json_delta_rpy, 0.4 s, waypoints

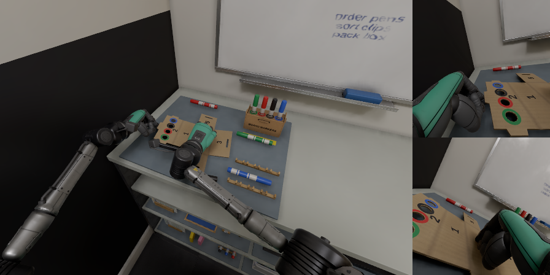R 627 -4 31, 60 -12 -79, 69 -42 59, 0, tips 21 44 80, 17 48 124, 6 44 74, -10 40 66, -22 39 60. L 667 161 45, 34 -53 -78, -91 1 -41, 0, tips 21 -45 80, 17 -48 125, 7 -43 74, -10 -40 66, -23 -39 60. Base. Head -2 36. Camera 146 -3 491, 72 -3 -69, -3 -100 0

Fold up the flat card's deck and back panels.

{"right": {"position": {"x": 0.4, "y": 0.9, "z": -4.0}, "thumb": {"thumb_x": 0.0, "thumb_y": 0.1, "thumb_z": 0.1}, "index": {"index_x": -0.1, "index_y": 0.7, "index_z": 0.2}, "middle": {"middle_x": -0.2, "middle_y": -0.1, "middle_z": 0.1}, "ring": {"ring_x": -0.1, "ring_y": -0.2, "ring_z": 0.6}, "little": {"little_x": 0.0, "little_y": 0.0, "little_z": -0.1}}, "left": {"position": {"x": -0.9, "y": -3.6, "z": 2.3}, "thumb": {"thumb_x": -0.3, "thumb_y": 0.1, "thumb_z": -0.2}, "index": {"index_x": -0.1, "index_y": 0.2, "index_z": 0.2}, "middle": {"middle_x": 0.0, "middle_y": -0.3, "middle_z": 0.3}, "ring": {"ring_x": 0.0, "ring_y": 0.0, "ring_z": -0.1}, "little": {"little_x": 0.1, "little_y": 0.4, "little_z": 0.2}}, "base": {"forward": 0.0, "left": 0.1, "turn_left": 0.0}}
